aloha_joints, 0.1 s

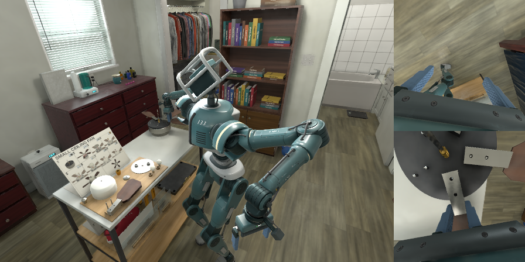R joints 86 138 -102 91 -88 76 -2, 12 -681 134, -1 0 -100, -71 -70 1, 26. L joints 46 128 -63 120 109 -69 75, 210 528 231, 1 -1 -100, 99 -16 1, 110. Torso joints 432. Base. Camera 559 822 906, -41 -77 -49, -87 49 -4
[0.802, 2.241, -1.095, 2.088, 1.903, -1.207, 1.307, 1.00, 1.505, 2.404, -1.779, 1.583, -1.538, 1.325, -0.039, 0.24, 0.432, 0.000, 0.000, 0.000]

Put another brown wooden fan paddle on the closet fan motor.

[0.802, 2.241, -1.096, 2.088, 1.903, -1.207, 1.307, 1.00, 1.505, 2.411, -1.784, 1.597, -1.541, 1.319, -0.032, 0.00, 0.432, 0.000, 0.000, 0.000]
